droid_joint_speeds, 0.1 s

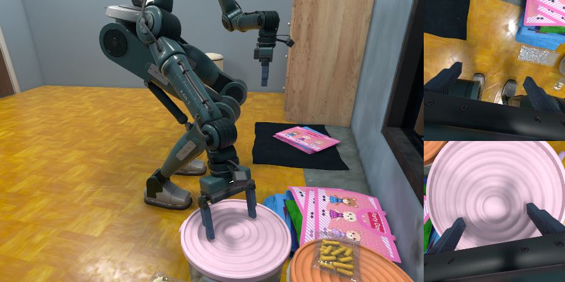R joints -2 18 21 43 21 -37 9, 264 -502 259, 17 -16 -97, -70 -72 0, 110. L joints 16 23 -59 104 25 -92 59, 303 80 467, 0 0 -100, 0 -100 0, 110. Torso joints 184. Camera 336 -1003 690, -20 89 -41, 98 21 -2

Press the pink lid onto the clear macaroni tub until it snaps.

[-0.01, 0.00, 0.00, 0.02, -0.01, -0.01, 0.01, 0.00, 0.00, 0.00, 0.00, 0.01, 0.00, 0.00, 0.00, 0.00, -0.001]
